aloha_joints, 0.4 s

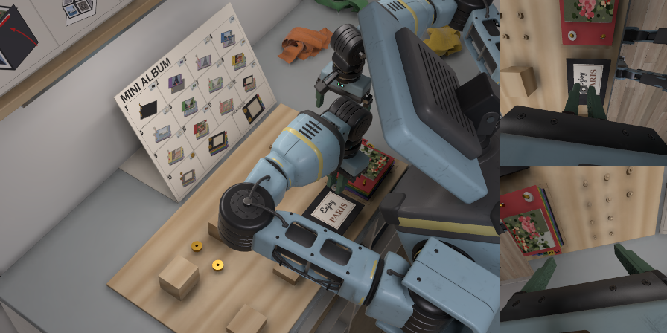R joints 139 45 -101 111 -79 87 -25, 481 -200 108, 0 -1 -100, 100 1 0, 109. L joints 129 15 -87 116 97 -92 0, 376 4 107, 2 1 -100, -98 20 -1, 15. Torso joints 332. Base. Camera 15 846 1224, 37 -53 -76, -82 -58 0
[2.251, 0.259, -1.522, 2.024, 1.697, -1.609, -0.004, 0.14, 2.418, 0.780, -1.766, 1.944, -1.381, 1.511, -0.439, 0.99, 0.332, 0.000, 0.000, 0.000]

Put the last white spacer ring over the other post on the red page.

[2.249, 0.000, -1.531, 1.877, 1.679, -1.587, 0.286, 0.09, 2.404, 0.789, -1.774, 1.932, -1.398, 1.503, -0.460, 0.99, 0.333, 0.000, 0.000, 0.000]
